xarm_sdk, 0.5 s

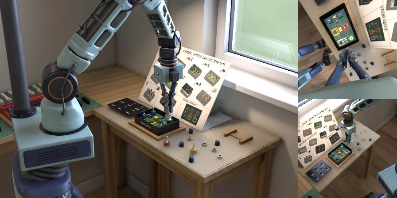R 466 168 923, 1 0 -100, 99 13 1, 4. Base. Camera -163 -1256 1650, 33 85 -41, 93 -36 0
arm.set_servo_cartesian([465.7, 168.3, 922.5, 179.2, 0.0, 97.4])
arm.set_gripper_position(25)
base.move(0.0, 0.0, 0.0)

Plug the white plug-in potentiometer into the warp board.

arm.set_servo_cartesian([438.5, 191.9, 887.5, 179.6, -0.5, 98.0])
arm.set_gripper_position(0)
base.move(0.1, 0.0, 0.0)
